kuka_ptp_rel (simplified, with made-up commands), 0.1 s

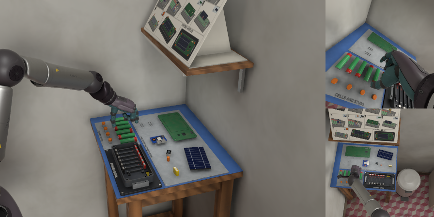R joints -11 24 9 92 -40 35 68, 619 144 62, 6 10 -99, 95 -32 3, 50, tips 15 2 125, 15 91 126, 6 44 75, -10 40 66, -22 39 59. Torso joints 485. Base. Camera -9 -928 771, 53 71 -47, 80 -60 0

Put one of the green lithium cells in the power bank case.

PTP_REL {A1 -1.27, A2 1.65, A3 0.38, A4 -2.05, A5 0.03, A6 -0.15, A7 1.59}
GRIP(49.6)
